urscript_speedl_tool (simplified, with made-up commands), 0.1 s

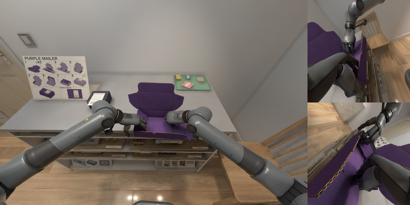R 101 579 412, -3 89 45, -98 -10 15, 0, tips 16 37 124, 24 50 125, 6 52 123, -13 51 121. L -94 549 330, 8 100 -6, -92 5 -38, 67, tips 17 -5 124, 27 -89 124, 6 -89 125, -17 -92 121. Base. Camera 1450, 0 71 71, 100 0 0

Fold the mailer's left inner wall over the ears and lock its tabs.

right: speedl(in_tool([0.000, 0.000, 0.000, 0.00, 0.00, 0.00]), a=5)
right: rq_move(255)
right: set_thumb([0.000, 0.000, 0.000])
right: set_index([0.000, 0.000, 0.000])
right: set_middle([0.000, 0.000, 0.000])
right: set_ring([0.000, 0.000, 0.000])
left: speedl(in_tool([-0.048, -0.004, 0.001, -0.10, -0.17, 0.55]), a=5)
left: rq_move(67)
left: set_thumb([0.000, -0.013, 0.000])
left: set_index([-0.004, 0.011, 0.000])
left: set_middle([0.000, 0.014, 0.000])
left: set_ring([0.000, 0.010, 0.004])
set_base([0.000, 0.000, 0.00])
